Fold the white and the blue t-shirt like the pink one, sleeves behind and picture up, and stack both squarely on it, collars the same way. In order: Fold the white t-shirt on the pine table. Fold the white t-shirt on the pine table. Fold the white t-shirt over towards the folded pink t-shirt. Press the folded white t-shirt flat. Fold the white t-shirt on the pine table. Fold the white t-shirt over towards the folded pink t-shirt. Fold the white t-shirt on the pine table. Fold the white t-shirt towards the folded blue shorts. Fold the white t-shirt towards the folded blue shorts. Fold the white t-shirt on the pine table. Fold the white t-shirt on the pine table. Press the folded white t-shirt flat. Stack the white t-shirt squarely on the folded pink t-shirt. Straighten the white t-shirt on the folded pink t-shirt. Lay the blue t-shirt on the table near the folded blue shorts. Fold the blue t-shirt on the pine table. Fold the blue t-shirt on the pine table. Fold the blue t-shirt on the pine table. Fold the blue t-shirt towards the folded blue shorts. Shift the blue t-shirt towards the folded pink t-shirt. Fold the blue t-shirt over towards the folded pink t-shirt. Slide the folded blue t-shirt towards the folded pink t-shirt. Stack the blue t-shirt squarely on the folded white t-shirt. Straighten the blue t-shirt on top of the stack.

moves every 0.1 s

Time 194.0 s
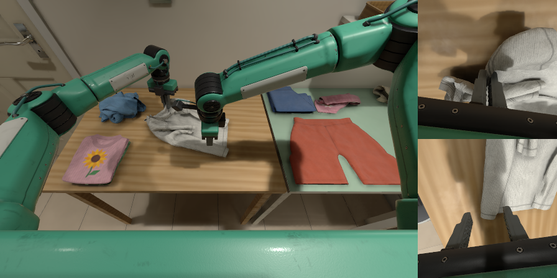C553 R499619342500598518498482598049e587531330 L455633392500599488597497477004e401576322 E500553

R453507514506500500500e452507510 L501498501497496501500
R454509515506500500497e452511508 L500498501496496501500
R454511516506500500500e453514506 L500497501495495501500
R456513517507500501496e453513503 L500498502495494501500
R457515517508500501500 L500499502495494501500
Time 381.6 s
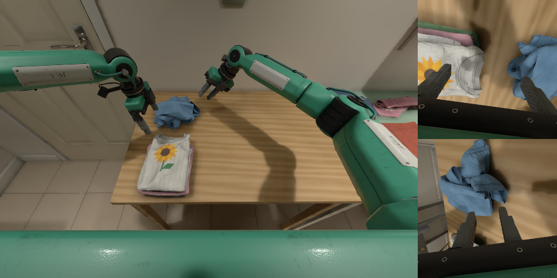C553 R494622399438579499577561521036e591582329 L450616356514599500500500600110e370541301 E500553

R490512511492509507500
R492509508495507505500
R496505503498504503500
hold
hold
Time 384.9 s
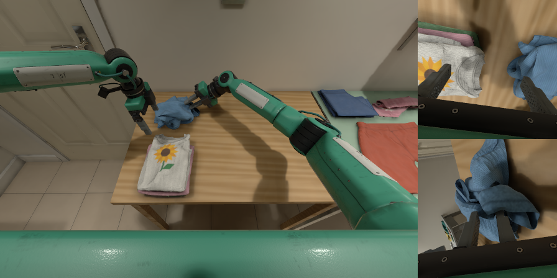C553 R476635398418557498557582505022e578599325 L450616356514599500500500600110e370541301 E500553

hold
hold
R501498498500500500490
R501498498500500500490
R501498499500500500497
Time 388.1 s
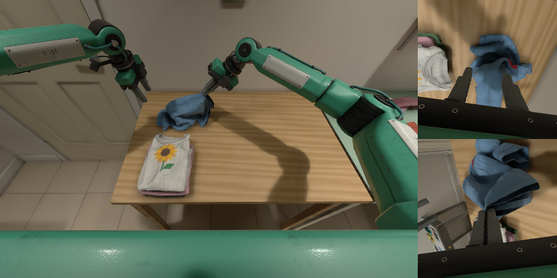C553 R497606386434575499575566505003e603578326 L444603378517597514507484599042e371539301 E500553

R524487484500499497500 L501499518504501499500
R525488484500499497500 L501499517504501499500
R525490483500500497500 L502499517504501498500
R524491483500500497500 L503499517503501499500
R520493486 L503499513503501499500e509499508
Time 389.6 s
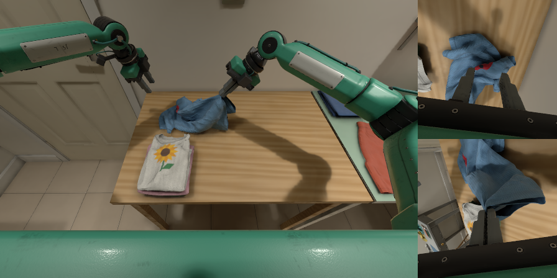C553 R512601376438579498579562505003e618574319 L445603390520596521509477597039e375540305 E500553

hold
hold
hold
hold
hold
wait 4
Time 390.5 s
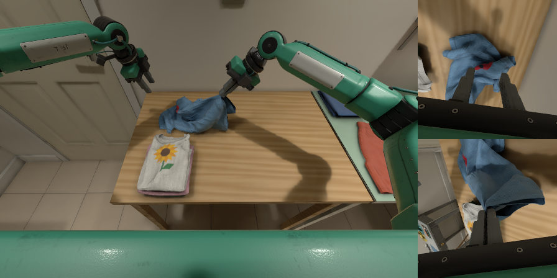C553 R512601376438579498579562505003e618574319 L445603390520596521509477597039e375540305 E500553

B500499500
B500493500
B500483500
B501470500
B501459500
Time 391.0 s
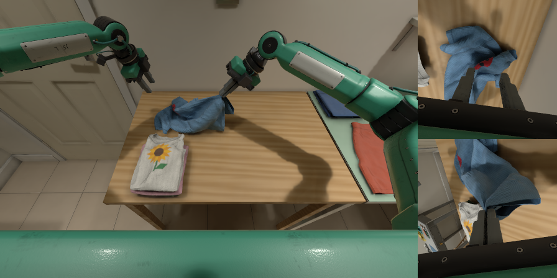C553 R513600376439579498579561505003e618574319 L445603390521596521509477597039e374540306 E500553

L504498499 B501450500
B501443500
B502437500
B502434500
B502433499
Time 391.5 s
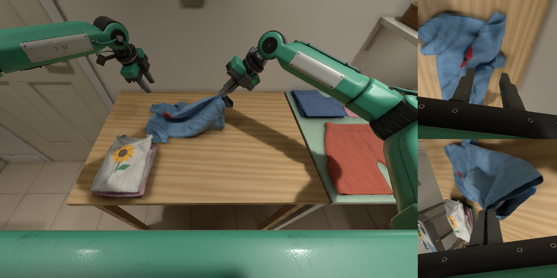C553 R512601376438579498579562505003e615574319 L445603390520596521509477597039e371540305 E500553

B501434499
B501438500
B501443500
B501451499
B501460499
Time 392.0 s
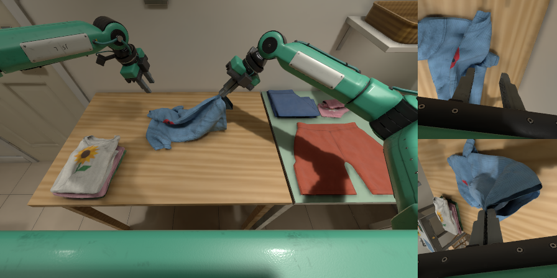C553 R512601376438578498578562505003e615574319 L444603389520596521509477597039e372540305 E500553

B501471500
B501482500
hold
hold
hold
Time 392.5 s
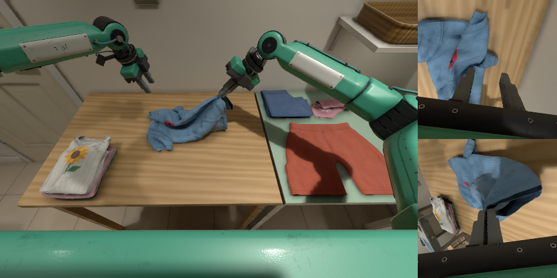C553 R512601376438579498579562505003e618574319 L444603389520596521509477597039e375540305 E500553

hold
hold
hold
hold
hold
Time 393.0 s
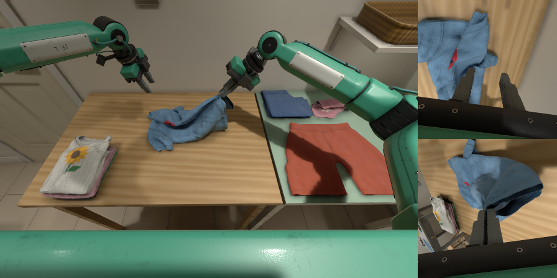C553 R512601376438579498578562505003e618574319 L444603390520596521509477597039e375540305 E500553

hold
hold
hold
R500502500 L507499495501502500500
R500505501 L514499490501504501500
R501508503 L522499485502506502500
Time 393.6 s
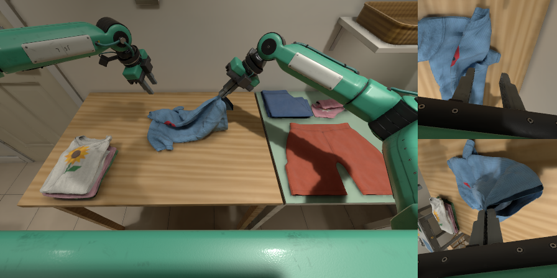C553 R512602377438579498579562505003e618575319 L448603387520596521513476596039e375540306 E500553

R501510505 L528500481502508502500
R501511507 L531501480502509502500
R500511508 L532501481502510502500
R500511509 L532502482502510502500
R500511510 L532503483502509502500
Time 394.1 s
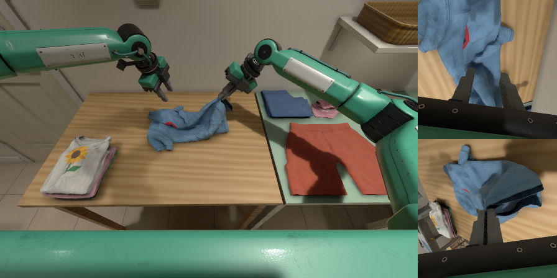C553 R512609381438579498578562505003e616578320 L465605378520596521530473592039e380538309 E500553

R500510512 L533505483501509501500e517498512
R500509514501500500500 L533506483501509500500
R500509515 L533508484501509500500
R500509517 L532510485501508500500
R500508518 L532511487500508500500
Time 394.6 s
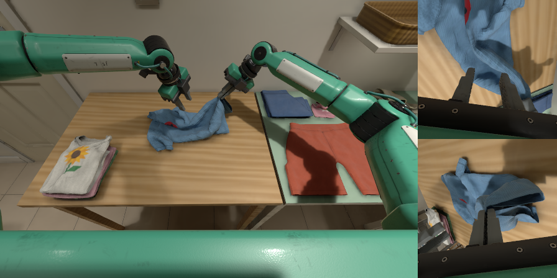C553 R512614390438579498578562506003e610580322 L482609370522595520544472585039e388538315 E500553

R500508518 L532512489500509500500
R500508517 L533513491501509500500
R500508516 L533515493501508501500e528506515
R500508516 L531517494501508501500
R500508516 L530518496501508501500
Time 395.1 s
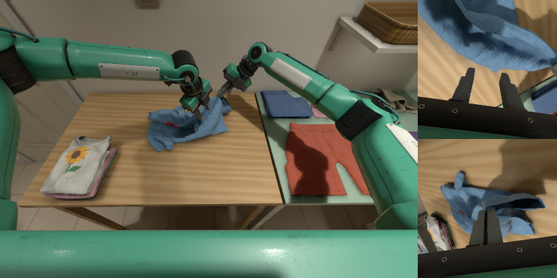C553 R512619399438578498578562506003e603581325 L499618367524596517557472577039e401542323 E500553

R500508516 L529520497500507501500
R499506515 L527520497500507501500
R499504511 L522517498501506501500
R500503507 L515512498501504501500
R500501503e493497504 L508506499
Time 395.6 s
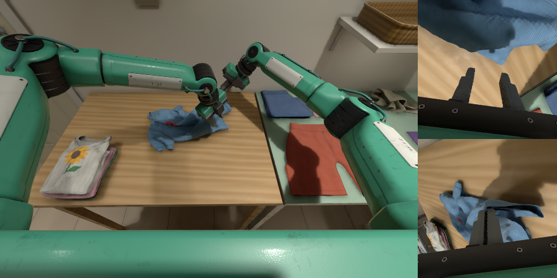C553 R512622406438579498578562506003e596582327 L511627366523596515565473571039e413548328 E500553

hold
hold
R500499499
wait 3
L499499499
hold
hold
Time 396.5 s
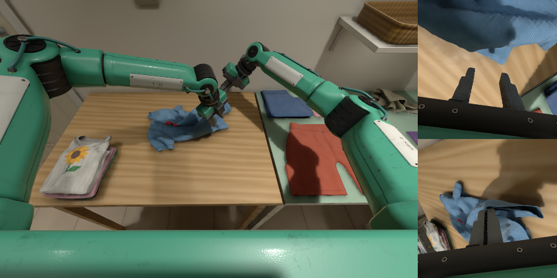C553 R511622406438579498578562506003e596581327 L511627367523596515565473571039e414548328 E500553

hold
L502501501499498500500
L505504504497494501500
L508509508496491503500
L509512510496489504497
L509514510496488504500
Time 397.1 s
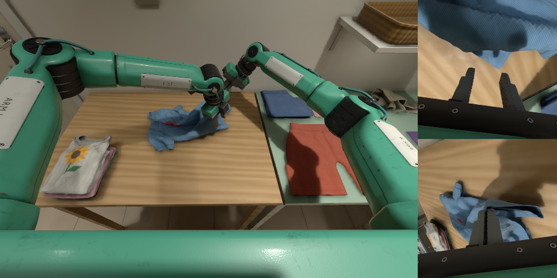C553 R511622406438579498578562506003e596581327 L514631370519598512557479579037e421550330 E500553

L509515509496489504500
L507517508496490504500
L506518507497491504500
L504519505497493504500e522511502
L503519504498494504500
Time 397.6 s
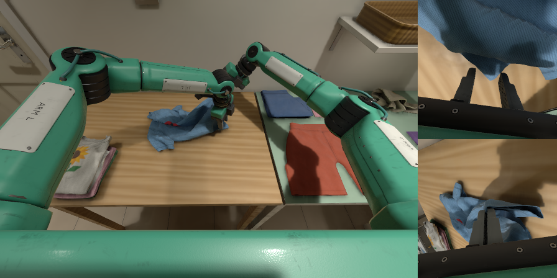C553 R511622406438579498578562506003e596581327 L518640374510599507544490589036e433556332 E500553

L502515503498496504500
L501511501499497503500
L500506500
hold
hold
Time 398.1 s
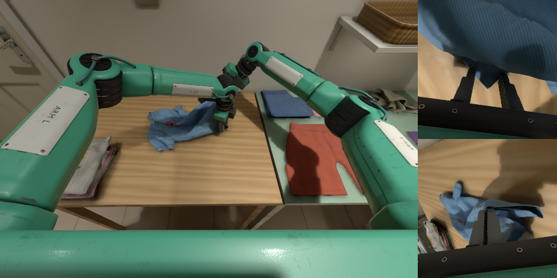C553 R511622406438579498578562506003e596581327 L519646376505600505540493592036e438559332 E500553

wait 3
L499499499
L499500499
L499502499
L500503499
L500503499
L500503499
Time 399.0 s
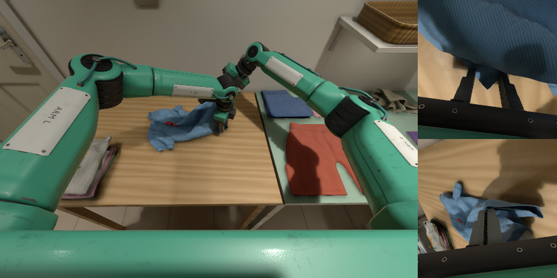C553 R511622406438579498578562506003e596581327 L519647376505600505540493592036e438559332 E500553

hold
hold
hold
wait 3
L499502499500500499495
hold
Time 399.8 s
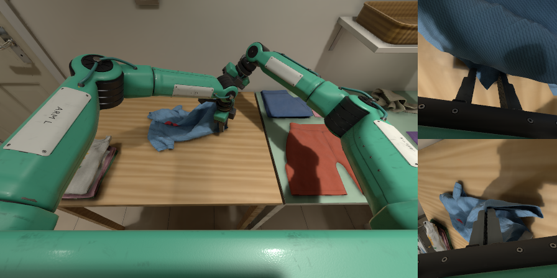C553 R511622406438579498578562506003e596581327 L519647376505600505540494592031e438559333 E500553

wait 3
L500503499
hold
L499502499
hold
hold
L500502499500500500495
hold
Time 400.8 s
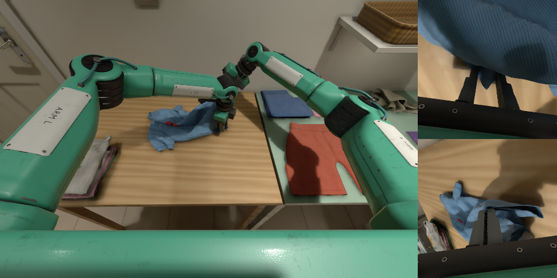C553 R511622406438579498578562506003e596581327 L519647376505600505540494592026e438560333 E500553

hold
L499502499
L499503499501500499495
hold
L499502499
hold
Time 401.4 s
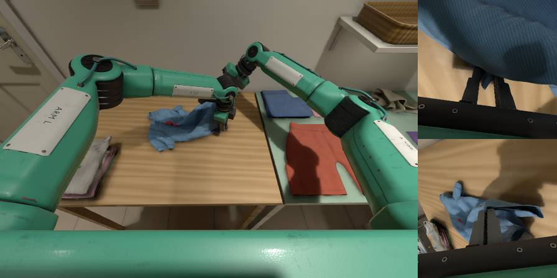C553 R511622406438579498578562506003e596581328 L519647376505600505540493591022e438560333 E500553

L499502499500500500495
L499503499
hold
L499502499
L499502499500500500495
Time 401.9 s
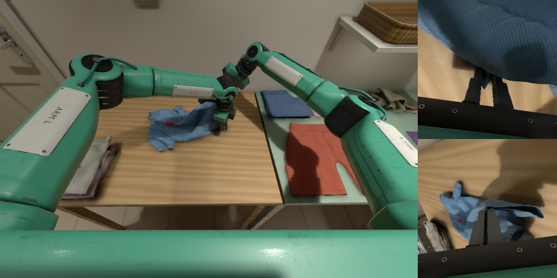C553 R511622406438579498578562506003e596581327 L519647376505600505540493591012e438560333 E500553

hold
hold
L499503500
L499503500500500499496
L499502499
L499502499500500500500
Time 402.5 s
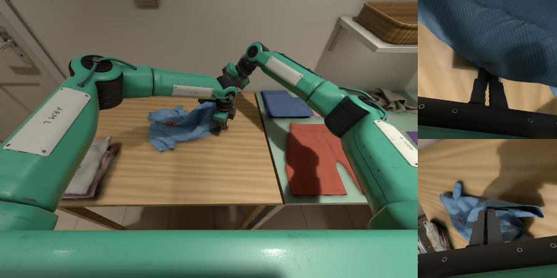C553 R511622406438579498578562506003e596581327 L519647376506600505540493591006e438560333 E500553

L499503499
L499503499500500500495
hold
hold
hold
L499502499
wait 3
R499504497 L499500495501501499500
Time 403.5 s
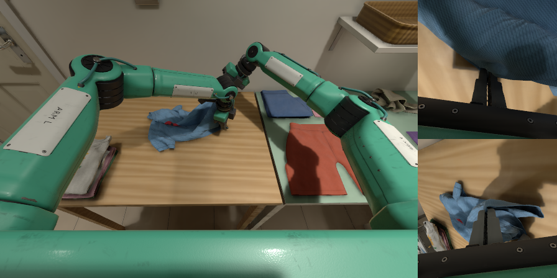C553 R511622406438579498578562506003e596581327 L519647376505600505540493591003e438560333 E500553

R499511496 L499496490502502498500
R500518493 L498491484503504498500
R500520489 L498487481504505498500
R499519485500500499500 L498489476504506497500
R499514483 L499492473504507497500
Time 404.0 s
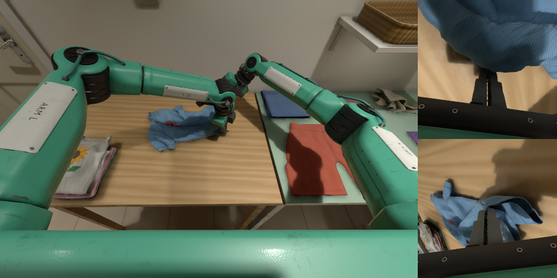C553 R511631402438579498579561506003e598586325 L518643368509599511546486588003e431555332 E500553

R500510482500500499500 L498495473504507498500
R500507480 L499497473504507498500
R500505479500500499500e512502494 L499498472504507498500
R500504477 L499498472504507499500
R500503477500500498500 L498498472503507499500
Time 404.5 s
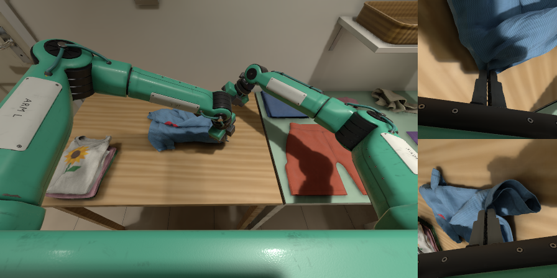C553 R512635392440580499580560506003e606588321 L518642354514598517556478580003e426551331 E500553

R499504476 L499499472503507499500e497494499
R499503476499500499500 L499499472503507499500
R500503475499499499500 L499498472503506500500
R500502475500499498500 L499498472503506500500
R499503474500500498500e511498493 L499498471503507500500
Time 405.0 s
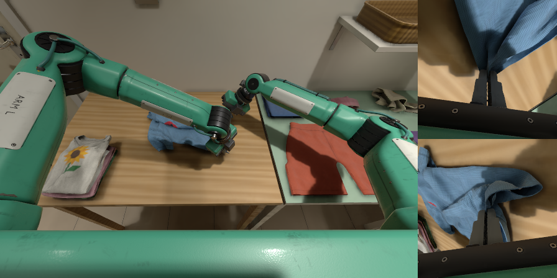C553 R512637379442581498581558506003e613589317 L518641339517596521565473571003e424548331 E500553

R500502473 L499499471502507500500
R500502473500500498500 L499499472502506500500
R500502478 L499500477502505500500
R499500484 L498499483e503499500
R499500491 L499499491501502499500
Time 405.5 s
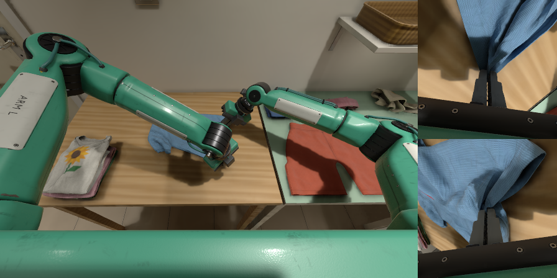C553 R512639368444583499583556506002e619590313 L518641327519595523571470564003e425548331 E500553

hold
hold
hold
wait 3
R499498500
hold
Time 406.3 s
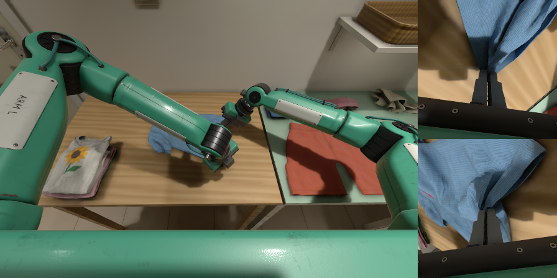C553 R512639367444583498583556506002e619590313 L518641326520595523572469563003e425548331 E500553

R499499499
hold
R499499499500500499511
hold
hold
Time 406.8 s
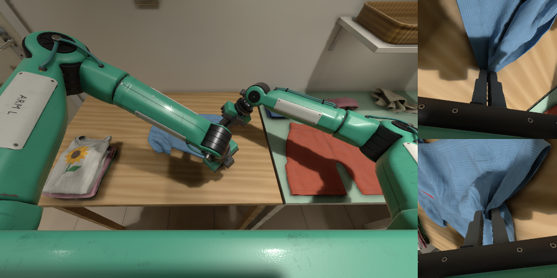C553 R512639367445583498583555506013e619589314 L518641326520595523572469563003e425548331 E500553

hold
R500499499500500500512
R500498499
R502497499500500500505
R505492499
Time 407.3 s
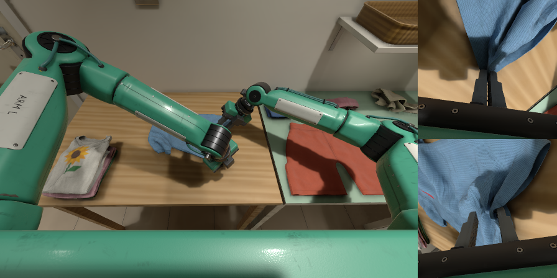C553 R513638367445583498583555506030e619589313 L518641326520595523572469563003e425548331 E500553

R508486499500500500504
R510480500
R511478501
R507484501
hold
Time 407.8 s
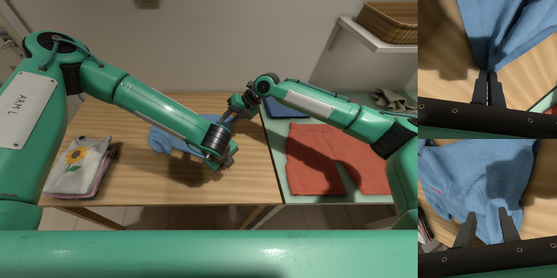C553 R517630368444583498583556505034e623585312 L518641326520595523572469563003e425548331 E500553

R500499499
hold
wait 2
R500498500503497499500
R500496502505494498500
R501494504507490496500
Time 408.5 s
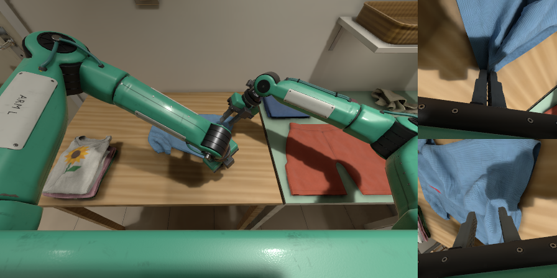C553 R518629369446584499583554511034e623585313 L518641326520595523572469563003e425548331 E500553

R501494505509487494500
R501494505510486494500e494489508
R501493505510486494500
R502494506510486494500
R502495506509485494500
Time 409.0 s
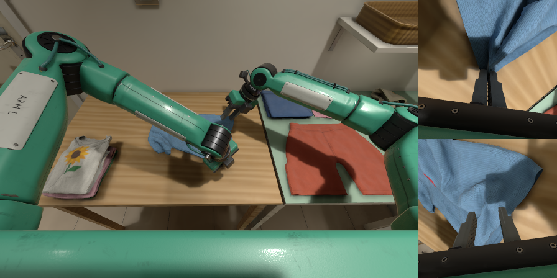C553 R519627372455589501582541540034e620580316 L518641326520595523572469563003e425548331 E500553

R502495506509485494500
R501495506509485494500
R501496505508485494500
R501497505507484493500
R501498506507484494500
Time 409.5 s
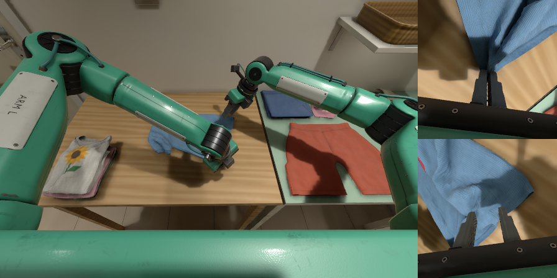C553 R520625375464593503570525567034e616577319 L518641326520595523572469563003e425548331 E500553

R501498506507484494500
R501499506507484494500
R501499506506484494500e491492507
R500499506505484494500
R500499506505484494500 L499499499
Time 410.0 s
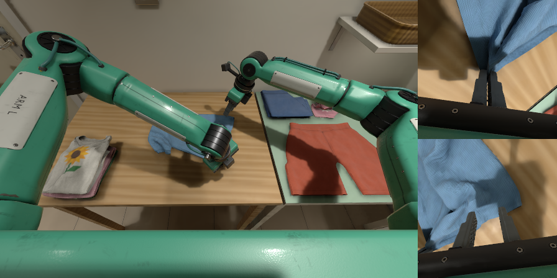C553 R520625379473596505548510587034e612573323 L518641326520595523572469563003e425548331 E500553

R501500506505484494500
R501501505505484494500
R500502505505483494500
R501502506504483494500
R501501507504483495500
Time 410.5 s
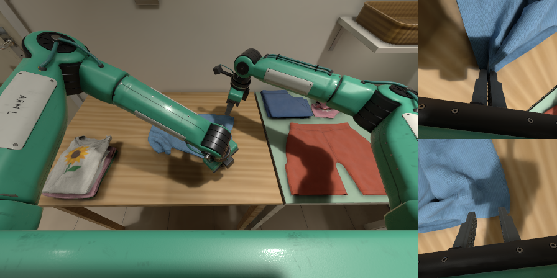C553 R521626383482598506520498598034e608571325 L518641326520595523572469563003e425548331 E500553

R500501506504483495500
R500502506503483494500
R500503506503483494500e488495506
R500504506503483495500e490495505
R501504506502483495500
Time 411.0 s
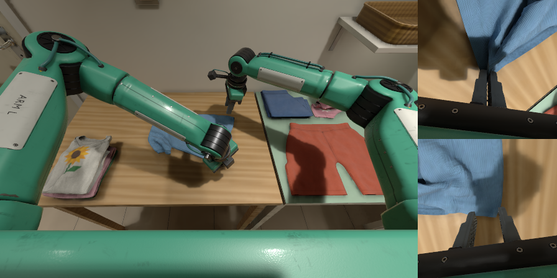C553 R521628386489599507487492599034e603569327 L518641326520595523572469563003e425548331 E500553

R501505506502483495500
R500504506502484495500
R500504505501487496500
R500502504501490497500
R500501501501495498500
